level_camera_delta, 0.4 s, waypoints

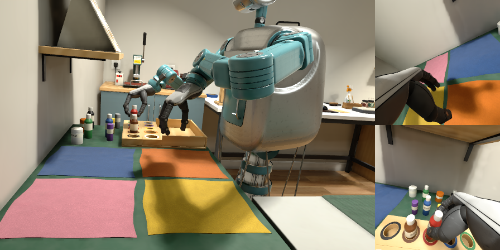R -200 236 1146, -6 88 -47, -99 -1 11, 24, tips 16 25 124, 21 64 125, 4 64 125. L -20 201 820, 0 100 0, 67 0 74, 60, tips 15 -10 124, 21 -85 125, 4 -84 125. Base. Camera 1131, 2 22 97, 100 -9 0

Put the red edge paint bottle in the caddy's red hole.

R500508500500500500485t501508498i500496499m500495498 L500500500500500500501t500500500i500501500m500500500 B500500500
